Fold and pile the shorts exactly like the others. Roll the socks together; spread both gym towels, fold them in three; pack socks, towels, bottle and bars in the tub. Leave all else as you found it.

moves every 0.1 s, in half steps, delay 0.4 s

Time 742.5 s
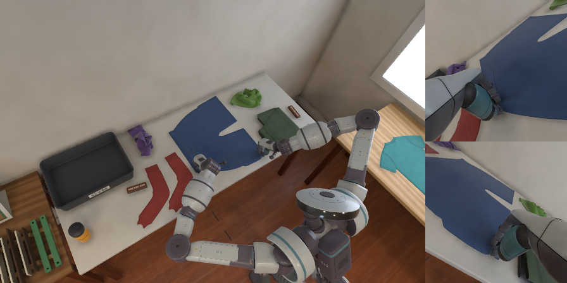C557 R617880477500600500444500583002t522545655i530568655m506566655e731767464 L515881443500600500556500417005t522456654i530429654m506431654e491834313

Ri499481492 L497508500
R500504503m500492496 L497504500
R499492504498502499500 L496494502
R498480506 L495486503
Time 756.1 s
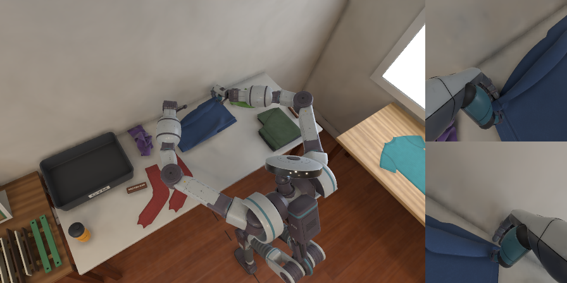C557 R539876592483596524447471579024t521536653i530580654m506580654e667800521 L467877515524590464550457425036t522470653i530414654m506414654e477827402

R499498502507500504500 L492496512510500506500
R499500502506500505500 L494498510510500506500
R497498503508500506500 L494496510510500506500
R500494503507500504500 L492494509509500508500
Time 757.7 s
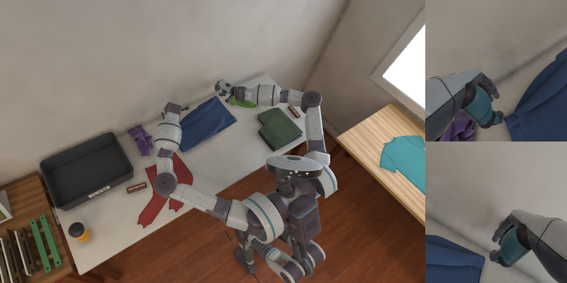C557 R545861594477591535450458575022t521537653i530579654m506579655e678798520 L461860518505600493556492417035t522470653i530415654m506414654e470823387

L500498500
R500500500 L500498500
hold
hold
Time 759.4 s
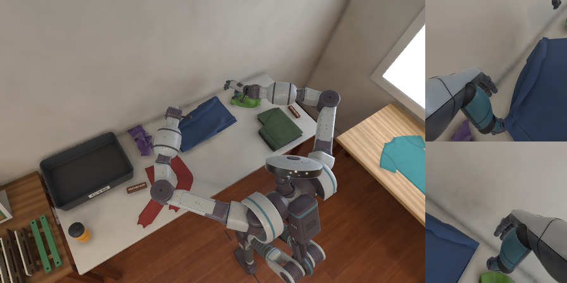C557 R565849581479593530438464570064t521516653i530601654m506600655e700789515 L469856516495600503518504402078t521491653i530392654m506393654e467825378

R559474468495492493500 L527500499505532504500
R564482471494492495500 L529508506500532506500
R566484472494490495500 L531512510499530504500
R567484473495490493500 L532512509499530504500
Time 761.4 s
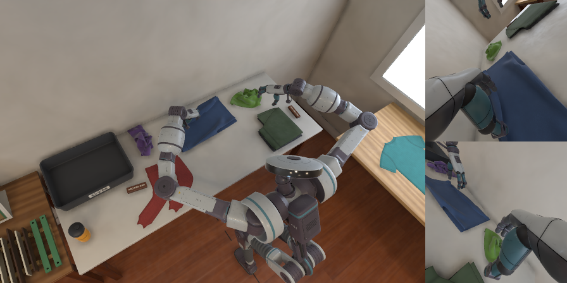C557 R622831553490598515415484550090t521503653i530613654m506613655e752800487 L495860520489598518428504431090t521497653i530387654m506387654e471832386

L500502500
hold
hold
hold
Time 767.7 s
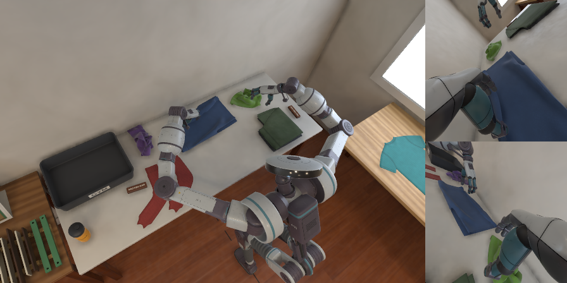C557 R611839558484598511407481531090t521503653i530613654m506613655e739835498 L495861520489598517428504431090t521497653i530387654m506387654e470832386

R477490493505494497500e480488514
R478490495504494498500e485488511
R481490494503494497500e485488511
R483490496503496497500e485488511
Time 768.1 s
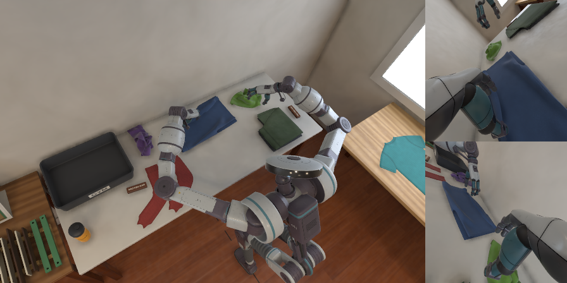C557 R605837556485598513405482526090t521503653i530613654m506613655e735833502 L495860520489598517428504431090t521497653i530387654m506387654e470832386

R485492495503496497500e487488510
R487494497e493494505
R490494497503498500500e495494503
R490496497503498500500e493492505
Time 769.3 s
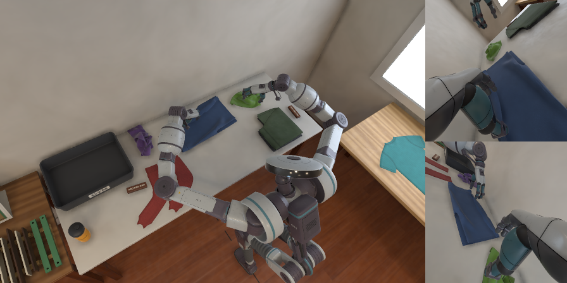C557 R597833554488598517403485518090t521503653i530613654m506613655e727827507 L495860520489598517428504431090t521497653i530387654m506387654e470832386

hold
R498500499
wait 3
R475516505503486500500 L502504501500500503500
R450532510507472498500 L503508503
R437542512508468499500 L503510505503498503500
R437540515508468499500 L502512504
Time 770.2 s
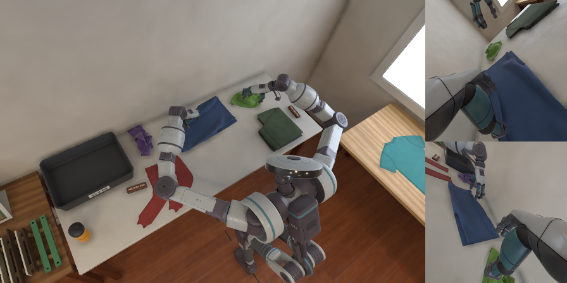C557 R597833554488598517403485518090t521503653i530613654m506613655e727827507 L495860520489598517428504431090t521497653i530387654m506387654e470832386

R440538512508468499500 L503508503503498503500
R441538510510468498500e443518520 L503508503
R441540510508468499500 L503508503503500503500
R440538512510468501500 L503510503503500503500
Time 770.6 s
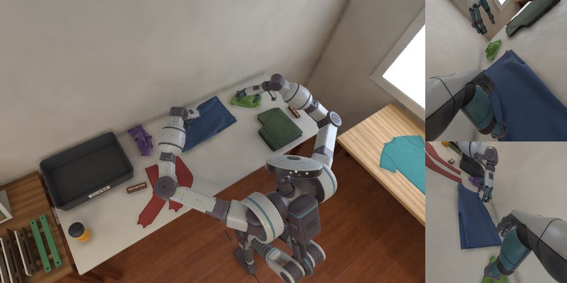C557 R588838555486597519401485502090t521503653i530613654m506613655e720831510 L495862520487597518428504430090t521497653i530387654m506387654e470832386

R440540512508470499500 L503508503503498503500
R440538512508470499500 L505508504
R441538510510468498500 L503508503503498503500
R441538510510468498500 L503510503
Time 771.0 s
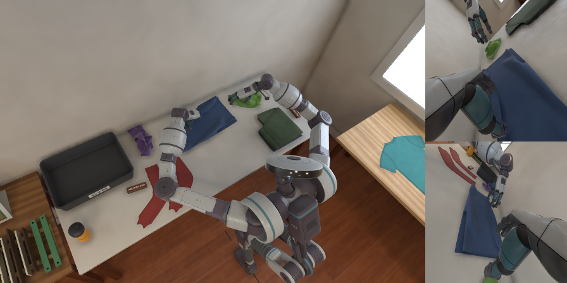C557 R574847558481596521404487474090t521503653i530613654m506613655e707835515 L496864521485597520429504430090t521497653i530387654m506387654e470833386

R440538512508468499500 L503508503503500503500
R440538512508468499500 L505508504503500503500
R440538512510470498500e424502506 L503510503503498503500
R444536513510472498500 L503510503
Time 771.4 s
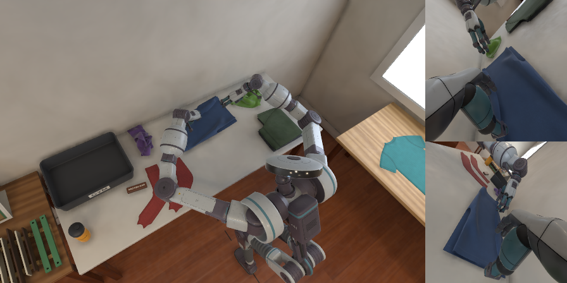C557 R561856561477595523413490452090t521503653i530613654m506613655e692840518 L497866522483596522430503429090t521497653i530387654m506387654e470834385

R462534510506482500500 L502514504
R482532506 L502522504
R495530506 L502526504502500501500
R495530506 L502524504
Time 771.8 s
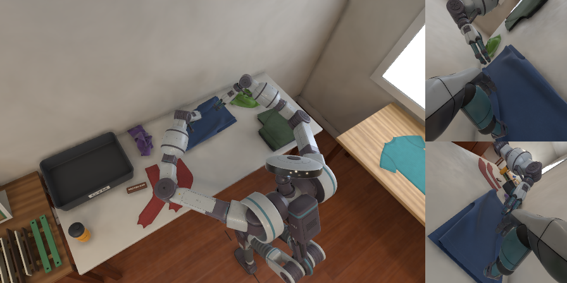C557 R548864563472593523427494432090t521503653i530613654m506613655e675843519 L497868522481595523430503428090t521497653i530387654m506387654e470835385

R493532505 L500524503
R492530503 L500526503e500506500
R493530505 L502526504
R494528508 L500522506
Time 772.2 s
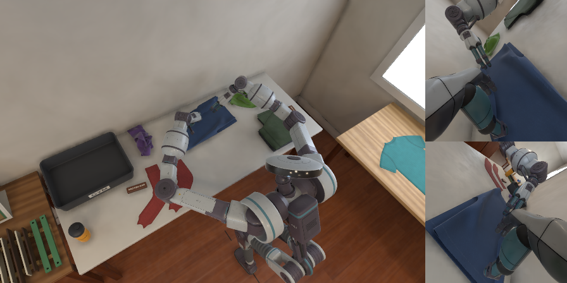C557 R544871565471593522431495428090t521503653i530613654m506613655e668845519 L498872523481595524430504428090t521497653i530387654m506387654e471838385

R490518515e484498500 L494514513
R486508520e477490502 L486506522
R483500523 L482500527
R482502524 L484500528
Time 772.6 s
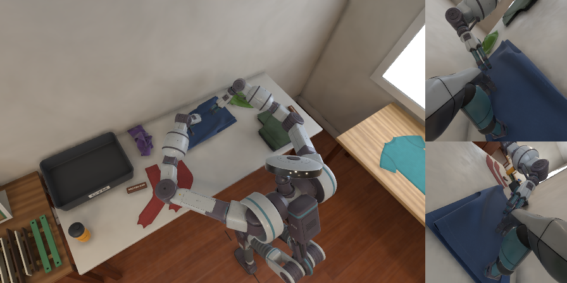C557 R542877566471593522430495428090t521503653i530613654m506613655e666848518 L498878524481595524430504428090t521497653i530387654m506387654e471839385

R484500525t501499500 L482500527500500500500
R484500525 L482500527
R486500525 L482502527
R483500523 L482502527
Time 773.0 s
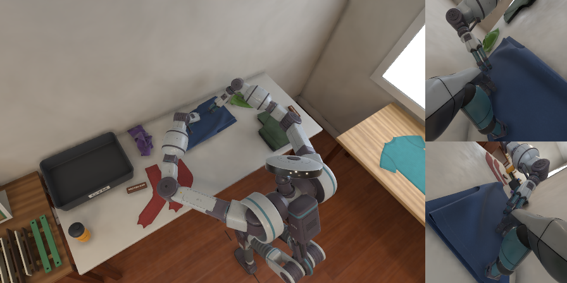C557 R539879570471593522430495428090t521503653i530613654m506613655e662847518 L495879529481595524430504428090t521497653i530387654m506387654e473840389

R484500525 L482500527
R484502525t499500500 L482500527
R484502525 L484500528e512492526
R482502524 L482500527e512490526
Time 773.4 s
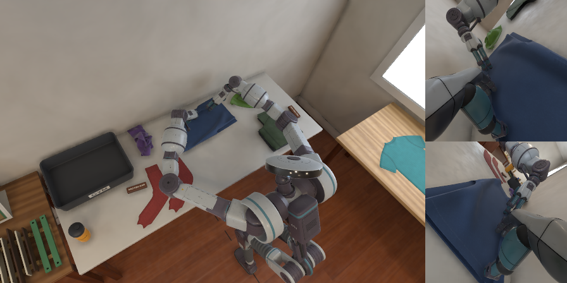C557 R536879575471593522430495428090t522502653i530613654m506613655e654845518 L491879535481595524430504429090t521497653i530387654m506387654e475840394

R484500525 L482500527e513492524
R484502525 L482502527
R484502525 L482502527
R482500524t499500499 L484500528
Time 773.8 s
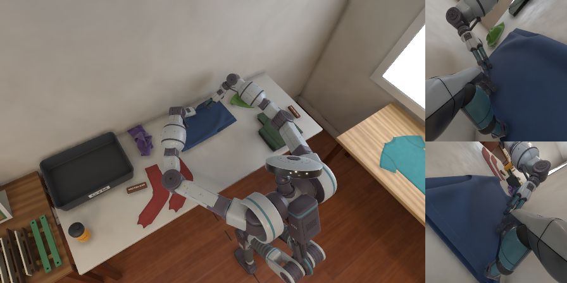C557 R532879581471593522430495428090t522503653i530613654m506613655e646842517 L487879540481595524430504428090t521497653i530387654m506387654e478840400

R484502525 L482500527
R485502524 L484500525500500500500
R490500515t499499500 L489502517
hold
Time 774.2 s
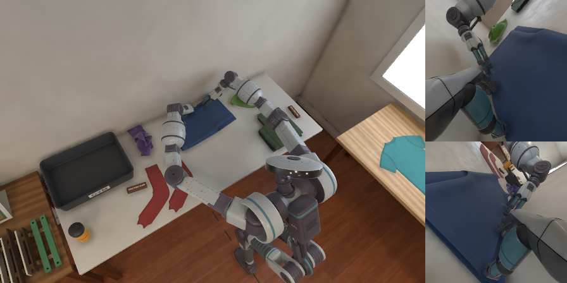C557 R528878586470593522430495428090t522503653i530613654m506613655e637838516 L483879546481595524430504428090t522497653i530387654m506387654e481839406

hold
hold
Rt499499501
hold
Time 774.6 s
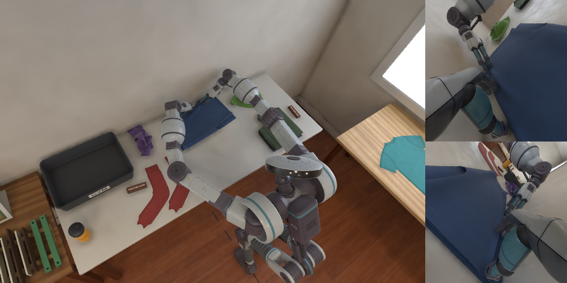C557 R526878590470593522430495428090t522503653i530613654m506613655e626832513 L480879551481595524430504429090t522497653i530387654m506387654e485838412

R499502502 L497500500
L497502500
Ri500500501
Rt500499500i500497501m500499500
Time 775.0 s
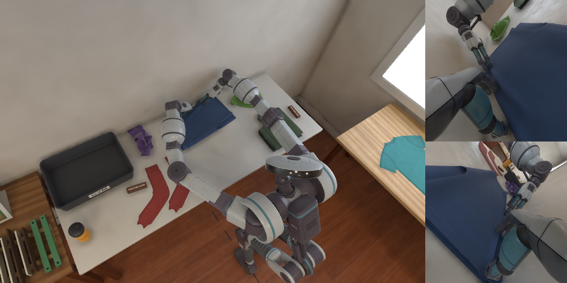C557 R526878590471593523430495428090t521503653i530613654m506613655e626832513 L480879550481595524430504428090t522497653i530387654m506387654e485838412

Rt500503500i500495500m500498500
Rt500507500i500493500m500497500
Rt500509500i500493500m500497500
Rt500506500m500497500
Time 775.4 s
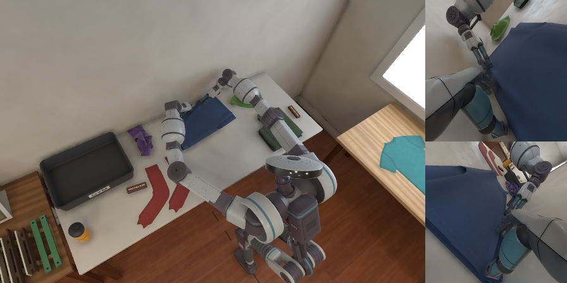C557 R526878590471593523430495428089t521503654i530613655m506613655e626832513 L480879550481595524430504428090t522497653i530387654m506387654e485838412

Rm500497500
R500502500t500501500i500498500m500497500
Rt500499500
R501492498i500499500 L501490498
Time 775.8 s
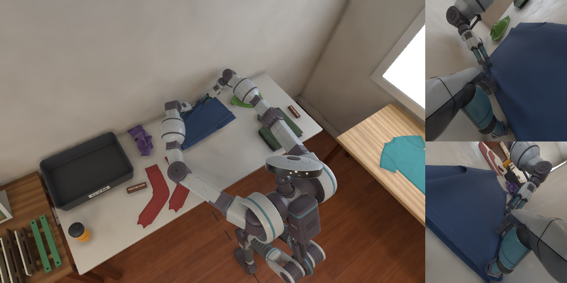C557 R526878590471593523430496428078t521510654i530606655m506610655e626832513 L480879550481595524430504428090t522497653i530387654m506387654e485838412

R504478495t501498500 L504478493
R506468492 L506470490
R506466490i500504500m500502500 L506468490
R505468491t500495500i500507500m500505500 L506468492
R505470491t500494500i500508500m500506500 L508472491e491482489
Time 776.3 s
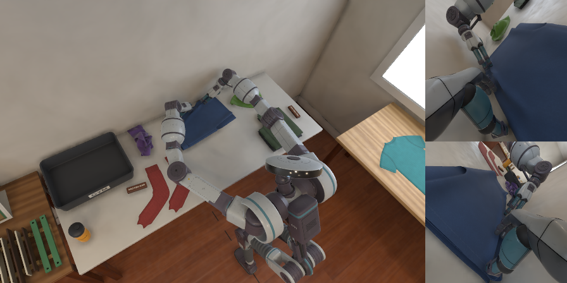C557 R526877589471593523430496428076t521510654i530604655m506607655e626832513 L480878550481595524430504428090t522497653i530387654m506387654e485838412

R515478479497500497500e539500513 L522480477497502497500
R528490458492502494500e562514516 L539488457494504495500
R535498446491504489500 L551494446491504492500
R537498445489502491500 L551496446491504492500
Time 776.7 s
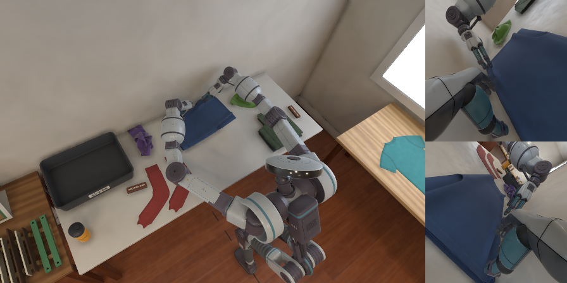C557 R527870587471593523430496428083t521506654i530610655m506610655e631832515 L482871548481595524430504428090t522497653i530387654m506387654e483835409

R534498445489502491500 L553498448491506492500
R535500446488504490500 L551498446489506491500e483502470
R534498445488504490500 L553496448489506491500e485500471
R535498446488502490500 L550496448489506491500e487502473
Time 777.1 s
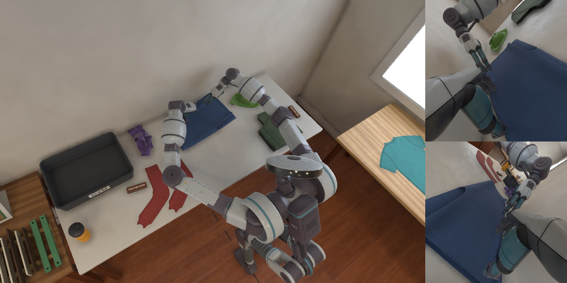C557 R533868579477595520429497430090t522503654i530613655m506613655e642834518 L491869539485597520429503430090t521497653i530387654m506387654e479834403

R524498463 L536498465e492502482
L515500486
hold
hold
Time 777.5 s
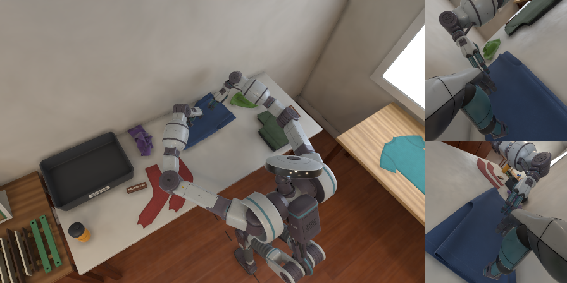C557 R541868567484598514427498432090t522503654i530613655m506613655e654838519 L502868527490598514426502433090t522497653i530387654m506387654e475835396

hold
hold
R501498498 L501496498
R501498498
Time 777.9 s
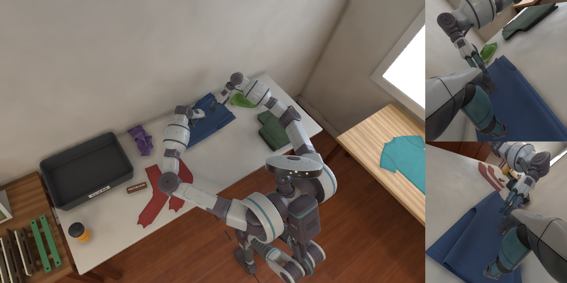C557 R543868563486598511427497432090t522503654i530613655m506613655e658839520 L505868524492599512425503433090t521497653i530387654m506387654e474835394

L502498501
hold
hold
hold
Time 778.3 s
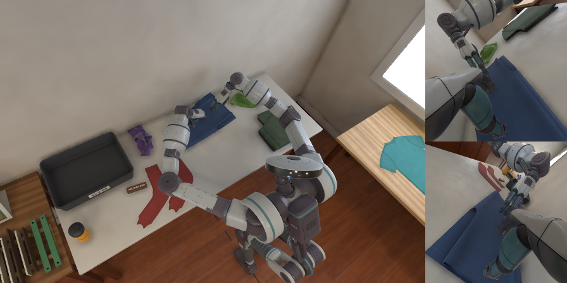C557 R544868563486598511427497432090t522503654i530613655m506613655e658839520 L505868524492599512425503433090t521497653i530387654m506387654e474835394

R499514502 L498514499
R496528505 L497530497
R496538507e496508499 L495538496
R496536507 L497536497
R496532507 L497534497
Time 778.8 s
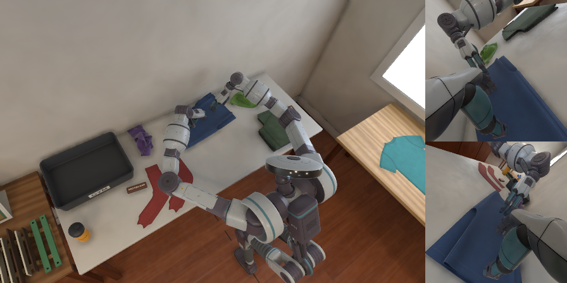C557 R544868563486598511427497432090t522503654i530613655m506613655e658839520 L506868524492599512425503433090t521497653i530387654m506387654e474835394

R496532505 L497532497
R501520498 L500520494
R506508490 L504508493
R510500488 L506498492
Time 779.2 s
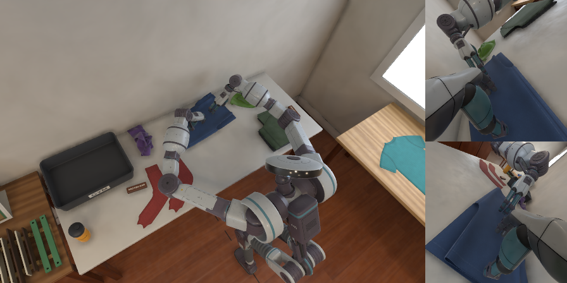C557 R543874565486598511427497432090t522503654i530613655m506613655e658841519 L505875524492599512425503433090t521497653i530387654m506387654e474838393

R512500486t500500499 L505498491
R510500488 L505500491
R508502488t501500499 L504502493
R508500488 L505500494
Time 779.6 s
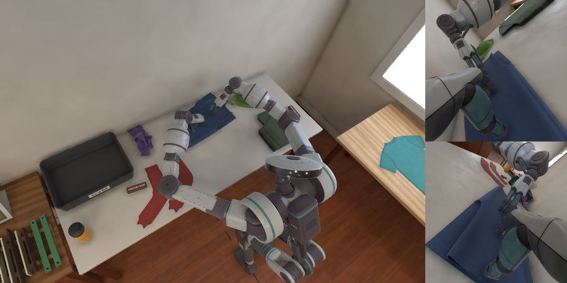C557 R543879564486598511427497432090t521503654i530613655m506613655e658844519 L505879522493599512425503433090t521497653i530387654m506387654e474841392

R510500488 L506500492
R512500486i500500499 L506500492
R508502491 L504500493
hold
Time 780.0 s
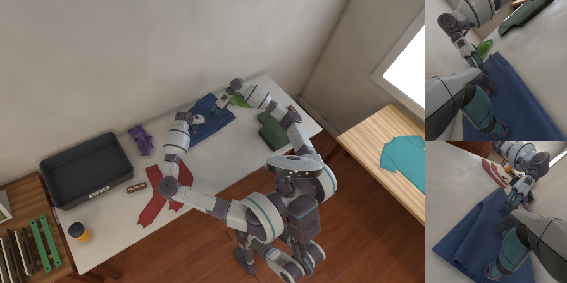C557 R545879561486598511427497432090t521503653i530613655m506613655e662845519 L506879521492599512425503433090t521497653i530387654m506387654e474841390

R500500500t501500501 L500500500
Le499494502
hold
hold
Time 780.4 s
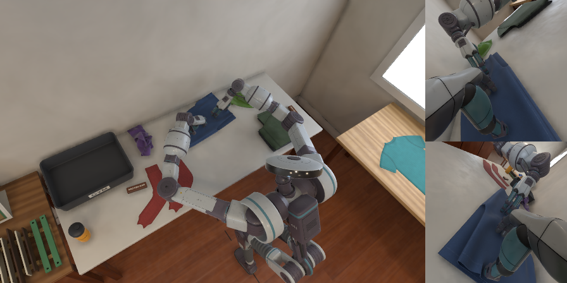C557 R547879559486598511427497432090t521503653i530613654m506613655e665846519 L507879519492599512425503433090t521497653i530387654m506387654e473841389

hold
R500502500 L500502500
R500504500 L500504500
R500504500 L500504500
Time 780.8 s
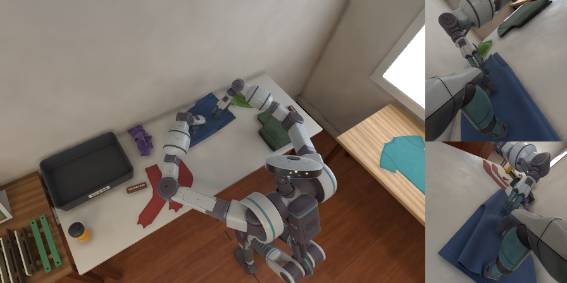C557 R547879559486598511427497432090t521503654i530613654m506613655e665846519 L507879519492599512425503433090t521497653i530387654m506387654e473841389

R500506500498502499500 L500504500
R503504497 L500502497
R506504492 L501502496
R509504489499500502500t502500500 L504500495
R509504489i500501501 L505500494
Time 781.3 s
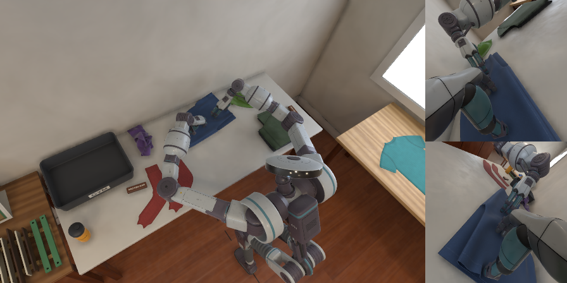C557 R547879559486598511427497432090t521503654i530613654m506613655e665846519 L507879519493599512425503433090t521497653i530387654m506387654e473841389

R509504489 L504502493
R509504489t503500500 L502502494
R508504488 L504500495
R508504488 L504500495
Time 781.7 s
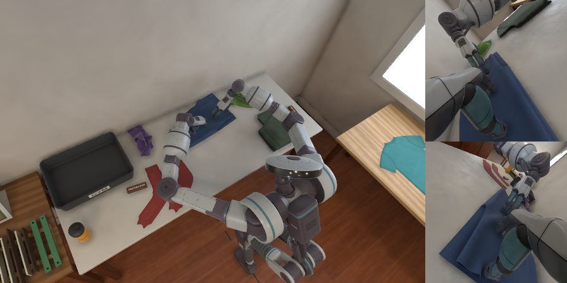C557 R548879558487599511426498433090t520502653i530613654m506613655e666847519 L507880519492599512425503433090t521497653i530387654m506387654e473841388

R508504488t503501500i501500500 L505502494
R509504489t504501500 L504502495
R505504494 L503500497
Ri500499499
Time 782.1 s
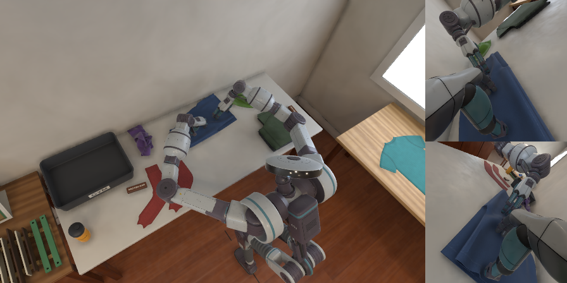C557 R550879556486598511426497433091t520502653i530614655m506613655e669847518 L508880517492599512425503433090t521497653i530387654m506387654e472841387

hold
Lt501501501
hold
hold
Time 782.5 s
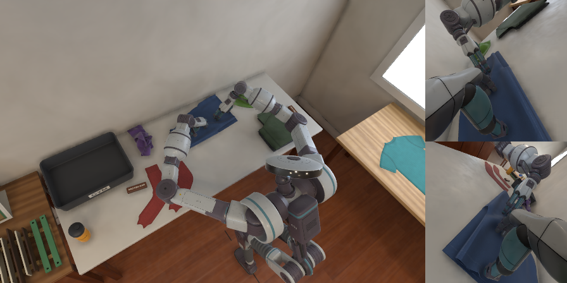C557 R551879554486598511426497433090t521503653i530614655m506613655e672848518 L509880516492599512425503433090t521497653i530387654m506387654e472841386

L499502502t501500500
L499504502i500503500m500501500
Ri500500501 Lt500496500i500505501m500502500
Rt502501501 Lt500493500i500507501m500504500
